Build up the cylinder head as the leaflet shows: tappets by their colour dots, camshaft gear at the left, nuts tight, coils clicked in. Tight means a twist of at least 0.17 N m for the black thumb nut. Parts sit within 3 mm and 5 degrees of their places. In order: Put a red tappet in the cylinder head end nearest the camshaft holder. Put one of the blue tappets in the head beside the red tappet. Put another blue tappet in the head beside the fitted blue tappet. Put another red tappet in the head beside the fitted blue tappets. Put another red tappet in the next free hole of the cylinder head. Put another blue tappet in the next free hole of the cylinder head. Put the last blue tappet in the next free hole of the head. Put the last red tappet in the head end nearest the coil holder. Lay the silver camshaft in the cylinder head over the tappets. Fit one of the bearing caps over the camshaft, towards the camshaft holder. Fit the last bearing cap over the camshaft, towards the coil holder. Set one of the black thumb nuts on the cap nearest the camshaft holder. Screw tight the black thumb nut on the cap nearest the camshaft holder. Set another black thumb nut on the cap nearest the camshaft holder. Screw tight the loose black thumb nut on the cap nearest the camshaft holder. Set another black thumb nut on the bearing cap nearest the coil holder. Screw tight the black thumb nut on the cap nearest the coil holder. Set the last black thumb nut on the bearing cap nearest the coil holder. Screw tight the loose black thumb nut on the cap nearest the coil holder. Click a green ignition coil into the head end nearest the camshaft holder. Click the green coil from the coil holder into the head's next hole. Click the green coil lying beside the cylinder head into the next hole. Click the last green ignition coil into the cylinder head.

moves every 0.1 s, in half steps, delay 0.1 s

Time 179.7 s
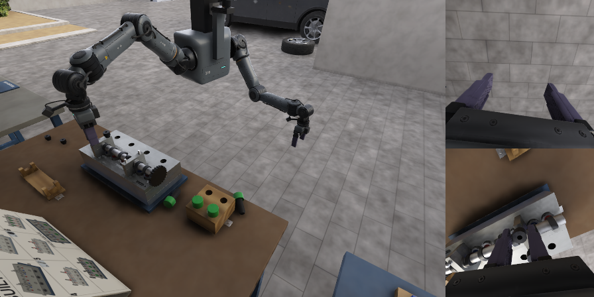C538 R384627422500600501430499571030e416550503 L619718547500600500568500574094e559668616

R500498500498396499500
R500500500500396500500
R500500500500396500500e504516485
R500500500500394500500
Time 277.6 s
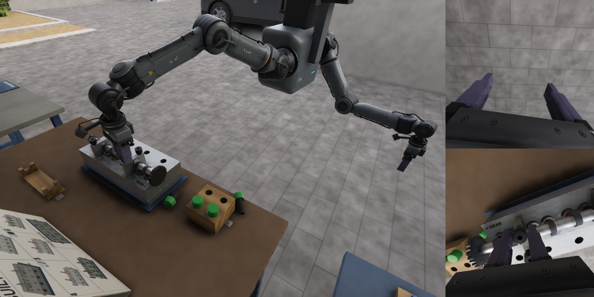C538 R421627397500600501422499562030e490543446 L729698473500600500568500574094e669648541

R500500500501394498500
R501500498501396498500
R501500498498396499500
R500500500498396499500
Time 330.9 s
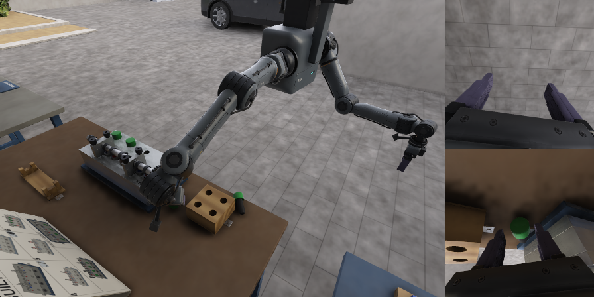C538 R459659381501585553400500502054e510575417 L729698473500600500568500574094e669648541

hold
R500512500
R500524500498502499500
R499526502
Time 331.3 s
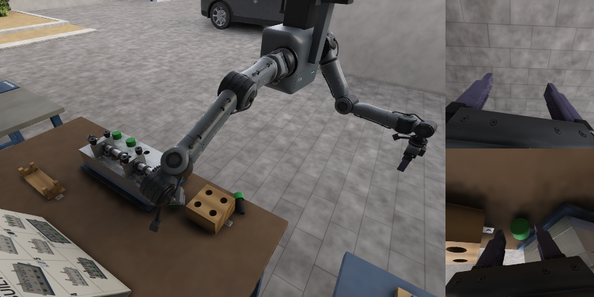C538 R459660381501585552400500502054e510576417 L729698473500600500568500574094e669648541

R500520500
R500512500
hold
hold
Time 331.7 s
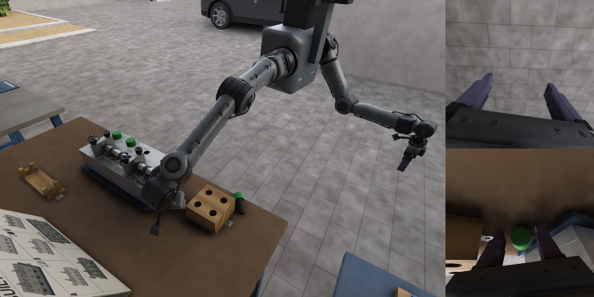C538 R458664381501586552400500502054e509579417 L729698473500600500568500574094e669648541

R500500500500500500460
R500500500500500500460
R501500498500500500460
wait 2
R499500502500500500460
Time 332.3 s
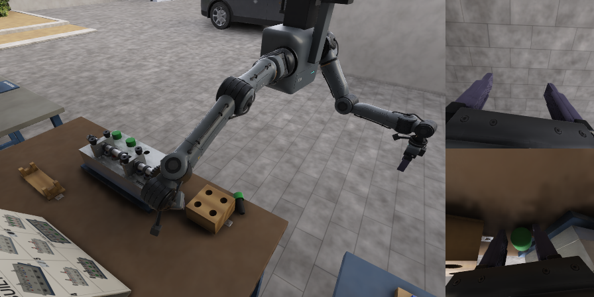C538 R459665381501586552400500502040e509580417 L729698473500600500568500574094e669648541

hold
R500500500
R500496500
R500476500
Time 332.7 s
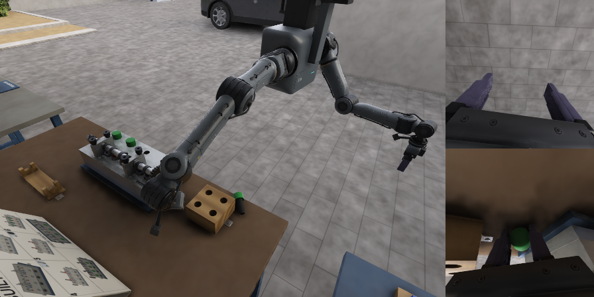C538 R458665381501586552400500502034e508580417 L729698473500600500568500574094e669648541

R501450498500498500500
R501426498496496499500
R500410503492492501500
R499400504490490500500
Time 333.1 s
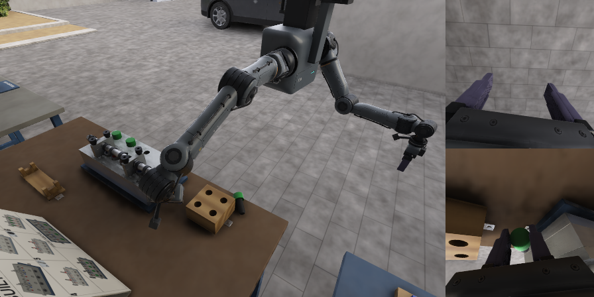C538 R459655381501587550400501501034e510570417 L729698473500600500568500574094e669648541

R499394504490490500500
R500394507486486499500
R500400507481482498500
R500420510478480496500
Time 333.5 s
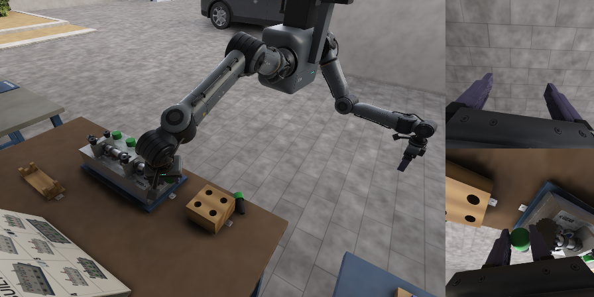C538 R459632382497591541400500492034e515547422 L729698473500600500568500574094e669648541

R501442511474476495500e500420558
R501458511472476494500e492430562
R503466510475476493500e492442562
R504470508475476493500e489450560
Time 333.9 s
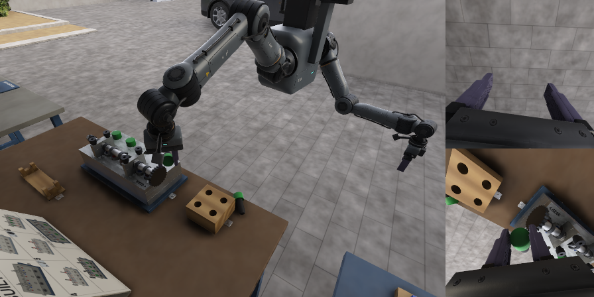C538 R459618384495598521403501475034e516528435 L729698473500600500568500574094e669648541

R505474509475476490500e484458563
R506478512475474486500e477468563
R506484512477474484500
R507486510477476484500
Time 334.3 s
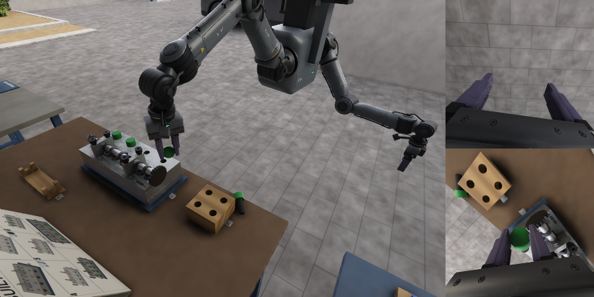C538 R460613387501600501410501456034e513519449 L729698473500600500568500574094e669648541

R507488510477476484500
R507488510477476484500e475496542
R507490510478476483500e486500522
R507488513478476483500e480504520
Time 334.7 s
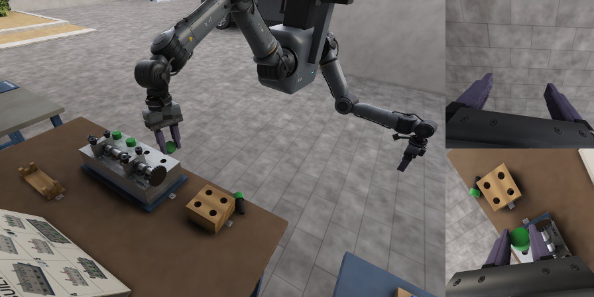C538 R461610389514598484420502440034e506517460 L729698473500600500568500574094e669648541

R507490513478476483500e467510530
R509498515480476480500e455520536
R509508515483474477500
R509514515483474477500
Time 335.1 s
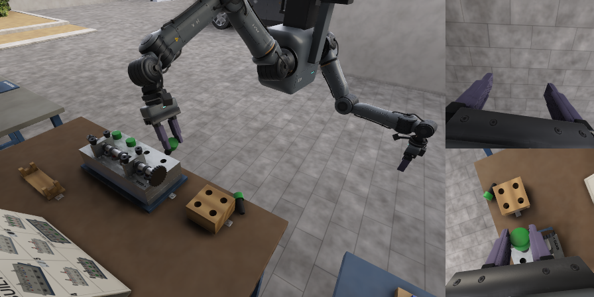C538 R463609392531591473433501426034e500519466 L729698473500600500568500574094e669648541

R511518516486476476500
R509518517486476476500
R509518517486476476500
R509518517486476476500
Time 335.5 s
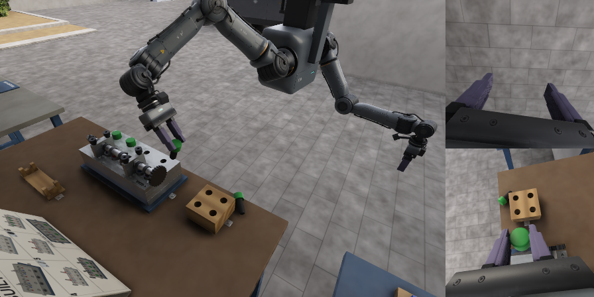C538 R465612395553580470449502414034e486530473 L729698473500600500568500574094e669648541

R508518516487478477500
R506514515491482483500
R505510509493486487500
R502504504
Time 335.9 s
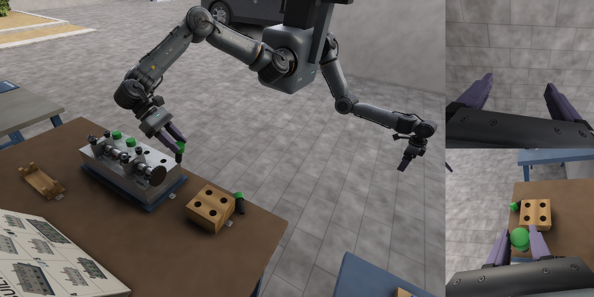C538 R467616399569567473464500407034e476543478 L729698473500600500568500574094e669648541

R500500503498498499500
hold
R498500499
hold
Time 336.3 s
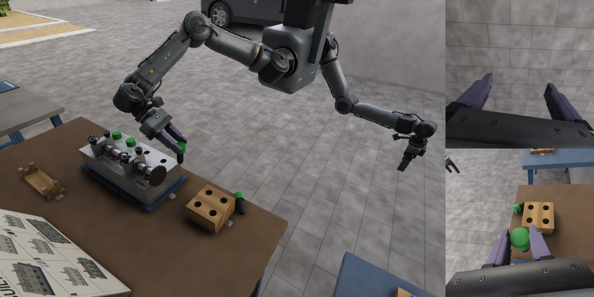C538 R468616400572564475467500406034e474546479 L729698473500600500568500574094e669648541

B494499500
B481497500
B467495500
B455493500
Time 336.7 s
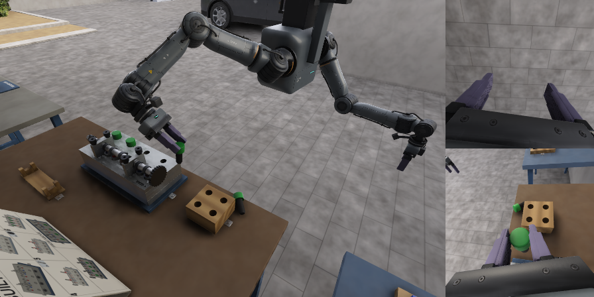C538 R466617401572564474467499406034e471546480 L728698474500600500568500574094e667648543

B447492500
B443492500
B444492500
B449492500
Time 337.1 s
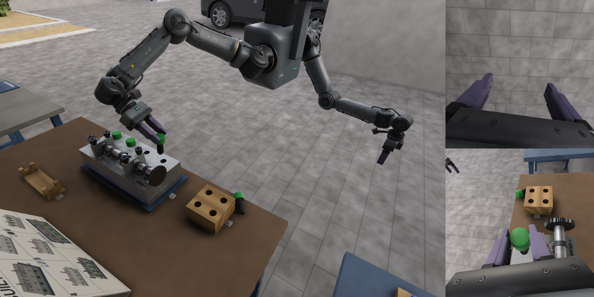C538 R446616414572564474467499406034e453547493 L707698487500600500568500574094e648648556

B458494500
B471496500
B486498500
R508500496
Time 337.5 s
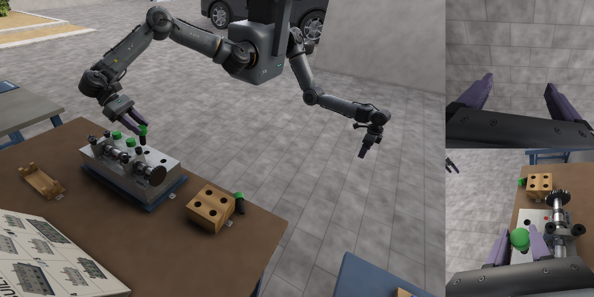C538 R429616426572565474467500406034e437547504 L690699499500600500568500574094e632648567

hold
hold
hold
hold
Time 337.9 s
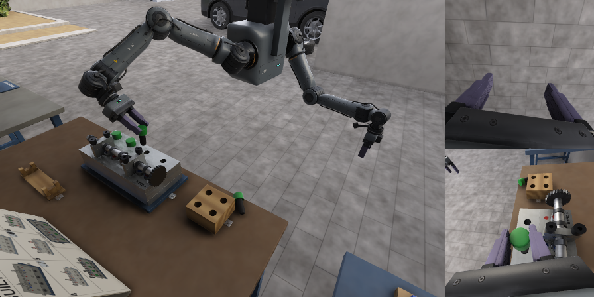C538 R430616425572564474467499406034e437546504 L692698498500600500568500574094e632648567

hold
hold
hold
hold
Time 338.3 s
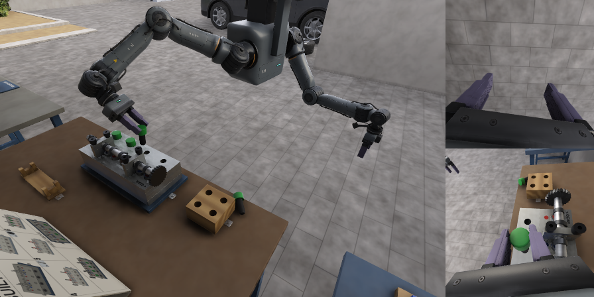C538 R430616425572564474467500406034e437546504 L691698499500600500568500574094e631648567

R499518502
R499536504
R501540506
R500534503
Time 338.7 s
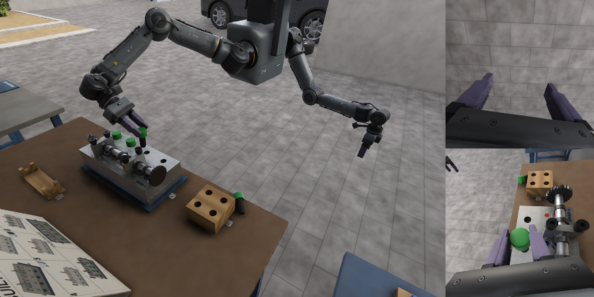C538 R429620426572564474467499406034e436548504 L691698499500600500568500574094e631648567

R498520499
hold
hold
hold
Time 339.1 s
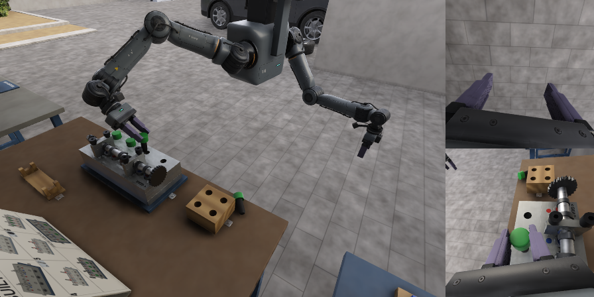C538 R429625426572564474467499406034e436549502 L691698499500600500568500574094e631648567

hold
hold
hold
R501498498
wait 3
R502508501
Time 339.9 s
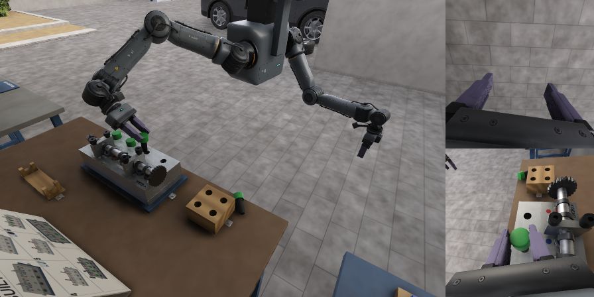C538 R430625426572564474467499406034e436549502 L691698499500600500568500574094e631648567

R503514500501500498500
R503516500
R500516500
R502518501
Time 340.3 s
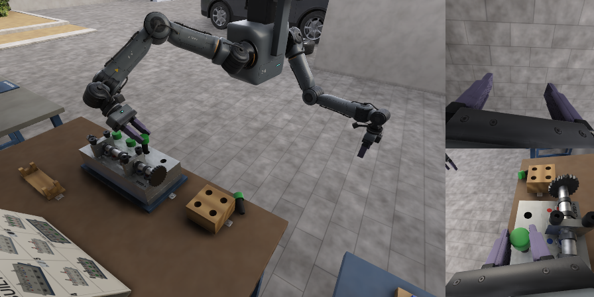C538 R430627426573564475467501406034e435550501 L691698499500600500568500574094e631648567

hold
hold
R503514502
R502510501
R503508500
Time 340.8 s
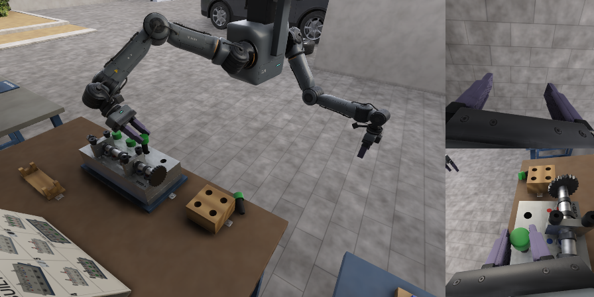C538 R430627426573563475467501406034e435551502 L691699498500600500568500574094e631648567

hold
R503508500
R504508501
R502508504
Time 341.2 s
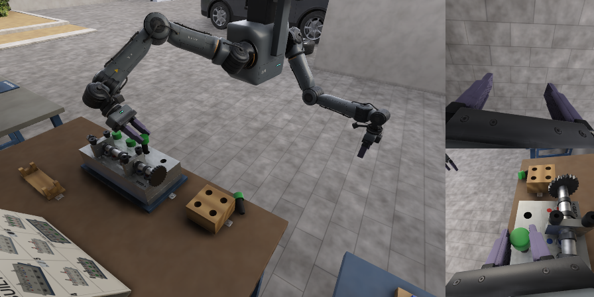C538 R430627426573564475467501406034e435551501 L691698499500600500568500574094e631648567

R501508506
R498508503
R497510500
R498510499
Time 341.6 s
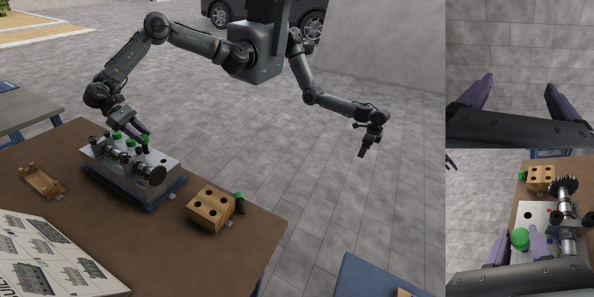C538 R430627426573564475467500406034e435551502 L691698498500600500568500574094e631648567

R501510498
R503514500
R502516501
R502518501
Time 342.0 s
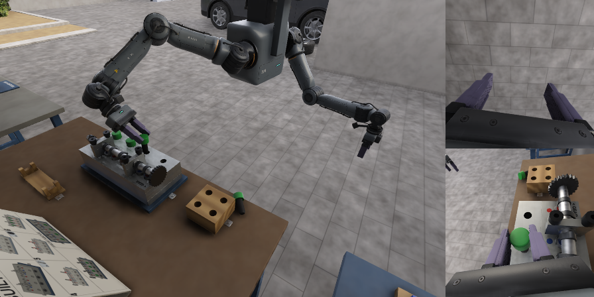C538 R430627426573563475467501406034e435551502 L691698498500600500568500574094e631648567

hold
R503518502
hold
hold
R503512502
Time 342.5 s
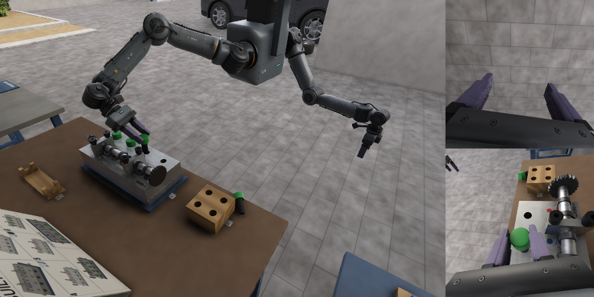C538 R430627426573563475467501406034e435551502 L691699498500600500568500574094e631648567

R502510501
R503508500
R502508497
R504508498
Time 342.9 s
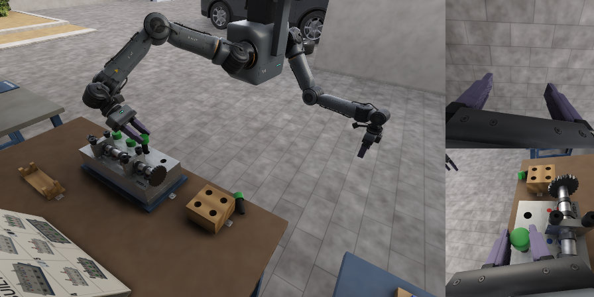C538 R430627426573564475467501406034e435551502 L691698499500600500568500574094e631648567

R506508502
R504508505
R500508507
R498508503
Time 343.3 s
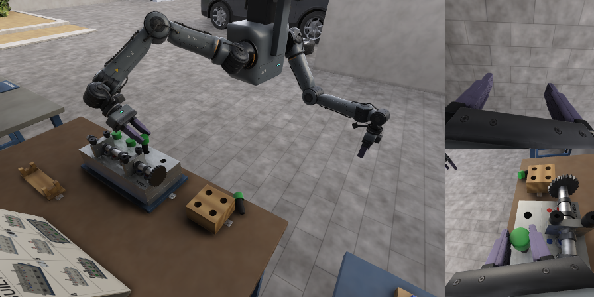C538 R430627426572564475467500406034e435550501 L691698498500600500568500574094e631648567

R497508500
R498508499
R502510497
R503514500
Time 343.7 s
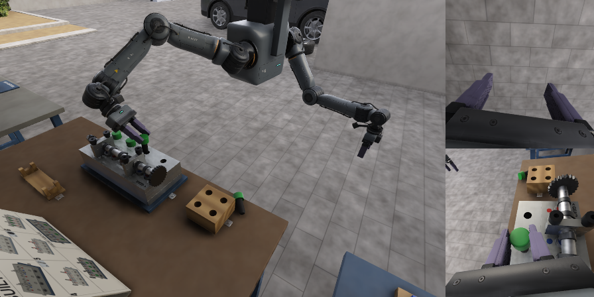C538 R430627426573563475467501406034e435551502 L691698499500600500568500574094e631648567

R502516501
R502518504
hold
hold
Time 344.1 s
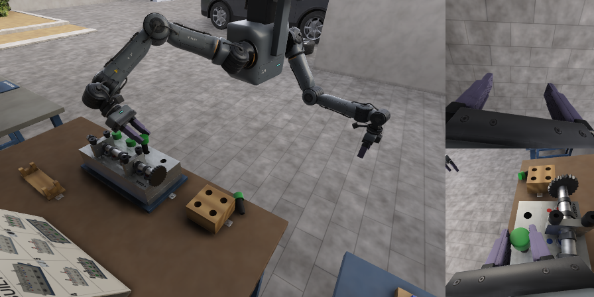C538 R430627426573563475467501406034e435551502 L691698498500600500568500574094e631648567

R503510502
R503502502
R502496501
R500488500
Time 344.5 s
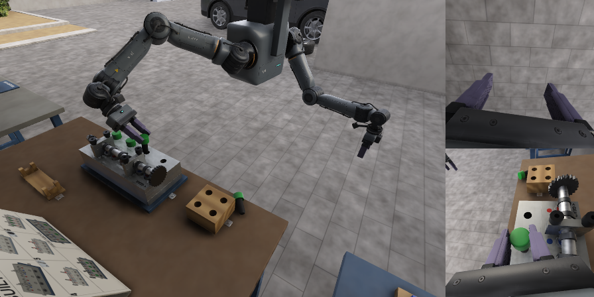C538 R430627426573564475467500406034e435550502 L691698499500600500568500574094e631648567

hold
hold
hold
hold
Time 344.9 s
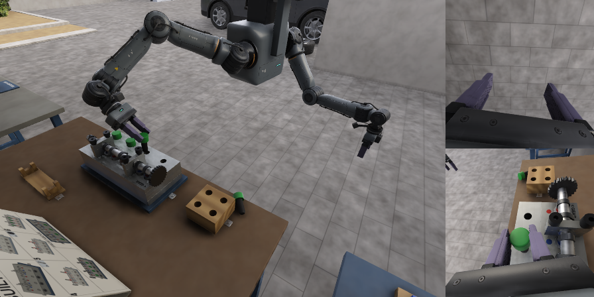C538 R430625426572564475467500406034e436549502 L691698499500600500568500574094e631648567

hold
R500486500498504499500
R500476500497510498500
R497480500496518495500
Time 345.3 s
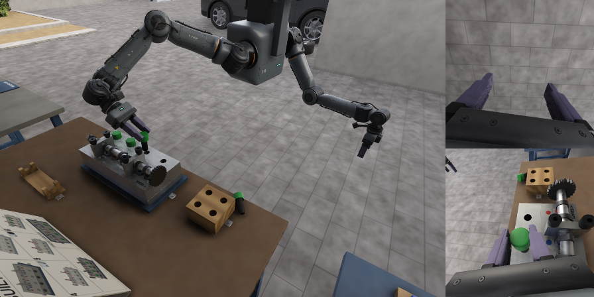C538 R430623426572564473465500406034e436549503 L691698499500600500568500574094e631648567

R497488498496524492500
R498496499496524492500
R498504499498522493500
R497514500498518496500
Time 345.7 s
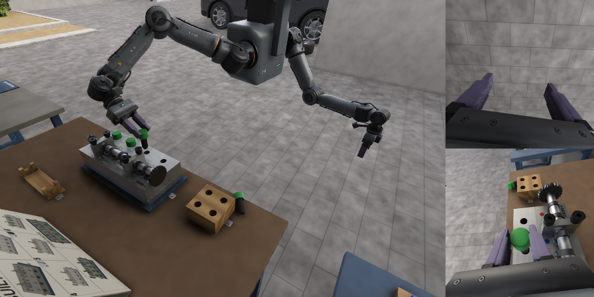C538 R430621426570559459450500414034e436547509 L691698499500600500568500574094e631648567

R498522499498510499500
R498516499498504499500
hold
hold
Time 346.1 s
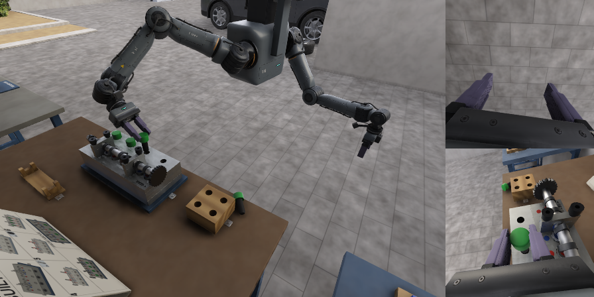C538 R429625425568557454444500417034e435547511 L691698499500600500568500574094e631648567

hold
R502506501
R502514501
R501516498
R500516500
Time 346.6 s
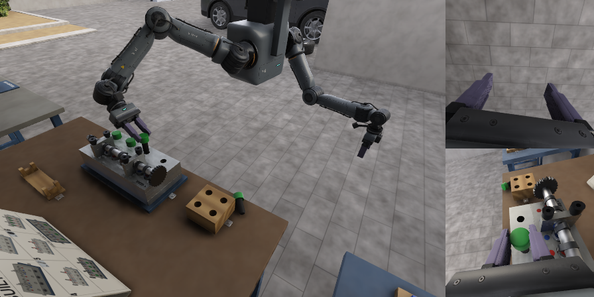C538 R430626426568557454444500417034e435548511 L691698499500600500568500574094e631648567

R500510500
hold
hold
hold
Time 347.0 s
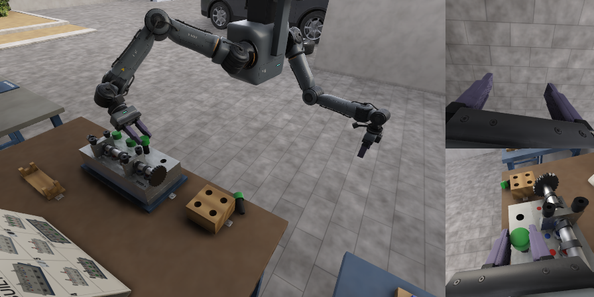C538 R430628426568557454444500417034e435549510 L691698499500600500568500574094e631648567

R500518500
R500538500
R500546500
R500546500503500500500
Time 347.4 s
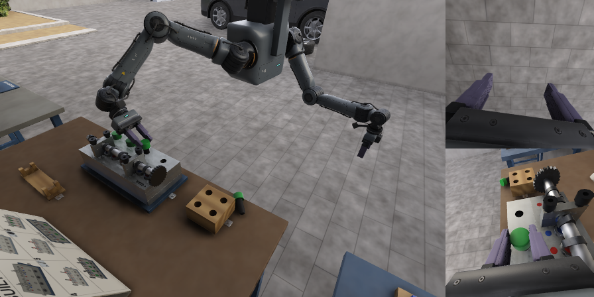C538 R430634426568557454444500417034e434551509 L691698499500600500568500574094e631648567

R500540500504502501500
R503530500
R502520501
R503520500503502502500
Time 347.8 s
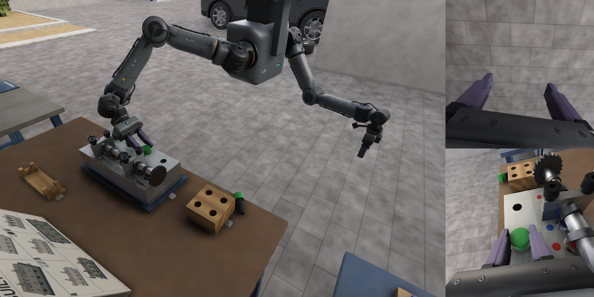C538 R429639425568557454444500417034e433555507 L691698498500600500568500574094e631648567

R503518500
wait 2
R504524498505502504500
R504530498508504503500
R504532498
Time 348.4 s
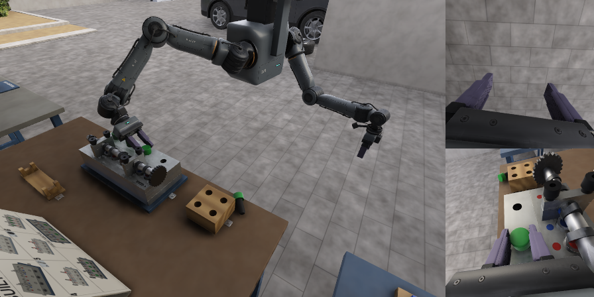C538 R429639425568557454444501417034e433555507 L690699498500600500568500574094e631648567

R504530498
R503522500504502505500
R502512501499502504500
R500504500498500503500
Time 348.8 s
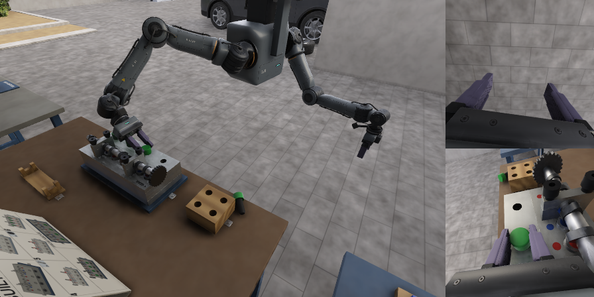C538 R429639425568557454444502417034e433555507 L691699498500600500568500574094e631648567

R500496500
R499492502498498503500
R499490502496498502500
hold
hold
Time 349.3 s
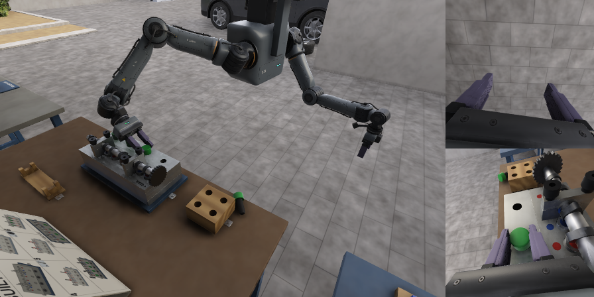C538 R429639425568557454444501417034e433555507 L691698499500600500568500574094e631648567

R499490502496498502511
hold
hold
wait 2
R499498502497500500500
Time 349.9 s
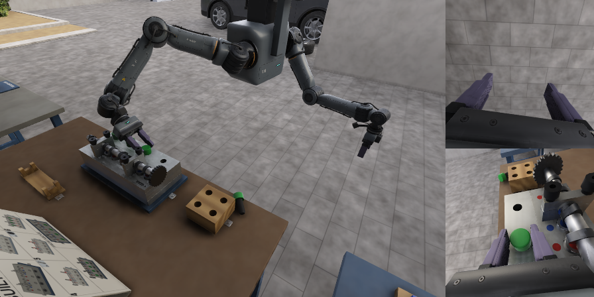C538 R429638425568557454444500417045e433555507 L691698499500600500568500574094e631648567

R500498500
R504480498
R513462493502504501509
R540470481503512502500
